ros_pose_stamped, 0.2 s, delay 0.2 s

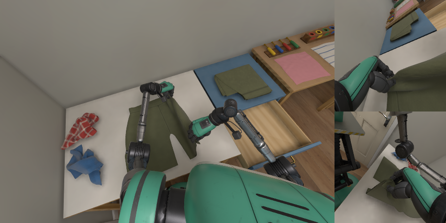R 332 57 996, -4 8 -100, -41 91 9, 0, tips 17 50 121, 20 68 124, 4 61 125, -13 61 121, -27 63 109. L 638 233 905, 10 -9 -99, -75 65 -13, 0, tips 16 -33 123, 21 -47 125, 4 -46 125, -12 -47 122, -27 -49 109. Base. Camera 51 102 1714, 50 14 -86, 13 -99 -9
right_pose: {position: {x: 0.3317, y: 0.0569, z: 0.9961}, orientation: {x: 0.212, y: -0.976, z: -0.045, w: 0.012}}
right_gripper: {position: 0.0000}
right_thumb: {thumb_x: 0.0168, thumb_y: 0.0503, thumb_z: 0.1213}
right_index: {index_x: 0.0203, index_y: 0.0675, index_z: 0.1243}
right_middle: {middle_x: 0.0044, middle_y: 0.0613, middle_z: 0.1250}
right_ring: {ring_x: -0.0126, ring_y: 0.0607, ring_z: 0.1213}
right_little: {little_x: -0.0274, little_y: 0.0627, little_z: 0.1092}
left_pose: {position: {x: 0.6379, y: 0.2327, z: 0.9046}, orientation: {x: -0.416, y: 0.907, z: -0.060, w: 0.028}}
left_gripper: {position: 0.0000}
left_thumb: {thumb_x: 0.0159, thumb_y: -0.0325, thumb_z: 0.1234}
left_index: {index_x: 0.0210, index_y: -0.0471, index_z: 0.1246}
left_middle: {middle_x: 0.0041, middle_y: -0.0462, middle_z: 0.1248}
left_ring: {ring_x: -0.0124, ring_y: -0.0474, ring_z: 0.1221}
left_little: {little_x: -0.0271, little_y: -0.0492, little_z: 0.1092}
base: {forward: 0.0000, left: 0.0000, turn_left: 0.000}

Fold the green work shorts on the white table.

right_pose: {position: {x: 0.3299, y: 0.0595, z: 0.9967}, orientation: {x: 0.213, y: -0.976, z: -0.043, w: 0.012}}
right_thumb: {thumb_x: 0.0206, thumb_y: 0.0795, thumb_z: 0.1019}
right_index: {index_x: 0.0201, index_y: 0.0494, index_z: 0.1182}
right_middle: {middle_x: 0.0048, middle_y: 0.0492, middle_z: 0.1199}
right_ring: {ring_x: -0.0125, ring_y: 0.0611, ring_z: 0.1213}
right_little: {little_x: -0.0273, little_y: 0.0627, little_z: 0.1092}
left_pose: {position: {x: 0.6366, y: 0.2354, z: 0.9053}, orientation: {x: -0.412, y: 0.909, z: -0.064, w: 0.029}}
left_thumb: {thumb_x: 0.0207, thumb_y: -0.0710, thumb_z: 0.1042}
left_index: {index_x: 0.0176, index_y: -0.0247, index_z: 0.1123}
left_middle: {middle_x: 0.0049, middle_y: -0.0352, middle_z: 0.1188}
left_little: {little_x: -0.0271, little_y: -0.0500, little_z: 0.1091}
base: {forward: -0.0329, left: 0.0668, turn_left: 0.000}
